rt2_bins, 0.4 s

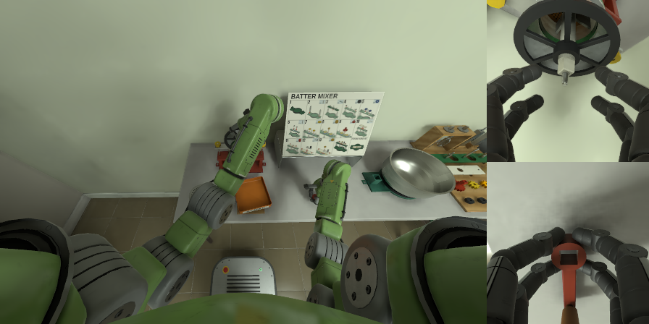R 429 -368 26, -1 -3 -100, 100 -1 -1, 6, tips 19 -10 146, 18 12 145, -18 15 146, -18 -13 146. L 625 -1 305, 50 28 -82, -52 85 -3, 54, tips 18 35 146, 18 -35 147, -18 -35 146, -18 35 146. Base. Head 0 55. Camera 107 -3 804, 58 0 -82, 0 -100 0

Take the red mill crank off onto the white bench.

0 127 128 121 128 128 128 255 129 121 132 128 138 134 128 140 136 128 117 136 133 126 131 132 132 126 146 128 128 128 128 128 128 128 128 128 128 128 128 128 128 128 128 128
